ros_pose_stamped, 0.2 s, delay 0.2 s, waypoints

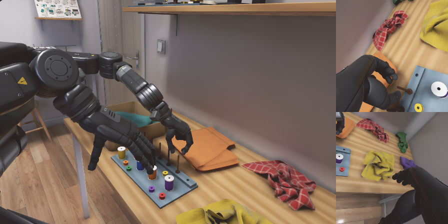R 422 -328 270, 0 0 -100, 100 0 0, 96, tips 15 -12 123, 21 106 124, 4 106 125, -13 107 122, -28 104 102. L 603 -44 118, 0 0 -100, -100 9 0, 23, tips 15 -28 124, 24 -66 125, 6 -66 125, -10 -40 66, -22 -39 59. Base. Camera 456 -741 559, 14 91 -38, 99 -14 3
right_pose: {position: {x: 0.4215, y: -0.3276, z: 0.2701}, orientation: {x: -0.707, y: -0.707, z: 0.001, w: 0.001}}
right_gripper: {position: 0.0960}
right_thumb: {thumb_x: 0.0149, thumb_y: -0.0120, thumb_z: 0.1231}
right_index: {index_x: 0.0211, index_y: 0.1056, index_z: 0.1242}
right_middle: {middle_x: 0.0039, middle_y: 0.1063, middle_z: 0.1253}
right_ring: {ring_x: -0.0125, ring_y: 0.1067, ring_z: 0.1216}
right_little: {little_x: -0.0282, little_y: 0.1044, little_z: 0.1022}
left_pose: {position: {x: 0.6034, y: -0.0439, z: 0.1181}, orientation: {x: 0.675, y: -0.738, z: 0.000, w: 0.002}}
left_gripper: {position: 0.0231}
left_thumb: {thumb_x: 0.0152, thumb_y: -0.0277, thumb_z: 0.1243}
left_index: {index_x: 0.0237, index_y: -0.0658, index_z: 0.1255}
left_middle: {middle_x: 0.0062, middle_y: -0.0658, middle_z: 0.1254}
left_ring: {ring_x: -0.0098, ring_y: -0.0399, ring_z: 0.0660}
left_little: {little_x: -0.0216, little_y: -0.0391, little_z: 0.0591}
base: {forward: 0.0000, left: 0.0000, turn_left: 0.000}

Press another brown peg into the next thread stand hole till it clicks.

right_pose: {position: {x: 0.4217, y: -0.3273, z: 0.2700}, orientation: {x: -0.708, y: -0.707, z: 0.001, w: 0.000}}
left_pose: {position: {x: 0.6031, y: -0.0435, z: 0.1013}, orientation: {x: 0.675, y: -0.738, z: 0.000, w: 0.002}}
left_gripper: {position: 0.0142}
left_thumb: {thumb_x: 0.0152, thumb_y: -0.0327, thumb_z: 0.1243}
left_index: {index_x: 0.0237, index_y: -0.0608, index_z: 0.1255}
left_middle: {middle_x: 0.0062, middle_y: -0.0608, middle_z: 0.1254}
left_ring: {ring_x: -0.0099, ring_y: -0.0400, ring_z: 0.0660}
left_little: {little_x: -0.0213, little_y: -0.0391, little_z: 0.0591}
